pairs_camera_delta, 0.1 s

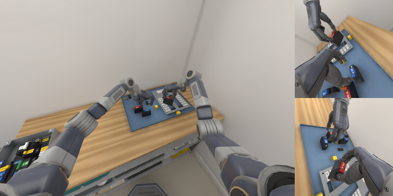R 161 -4 740, 0 73 68, -89 -31 34, 39, tips 15 18 125, 24 72 126, 6 72 126, -10 43 56, -22 42 51. L -7 51 737, 0 73 68, -95 21 -22, 53, tips 15 -13 125, 24 -80 126, 6 -81 126, -10 -41 66, -21 -39 59. Base. Head -3 43. Camera 672, 0 -73 -68

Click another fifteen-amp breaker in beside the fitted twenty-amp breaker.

R: position x=+0 y=+0 z=+0 grip=-15 thumb thumb_x=+1 thumb_y=+16 thumb_z=-2 index index_x=-1 index_y=-8 index_z=-1 middle middle_x=+0 middle_y=-9 middle_z=-2 ring ring_x=+0 ring_y=+0 ring_z=+0 little little_x=+0 little_y=+0 little_z=+0 | L: position x=+0 y=+11 z=+11 rotation rx=+0.0 ry=+0.0 rz=+0.0 grip=-1 thumb thumb_x=+0 thumb_y=+0 thumb_z=+0 index index_x=+0 index_y=+0 index_z=+0 ring ring_x=+0 ring_y=+0 ring_z=-1 little little_x=+0 little_y=+0 little_z=+0 | base forward=+0 left=+0 turn_left=+0.0
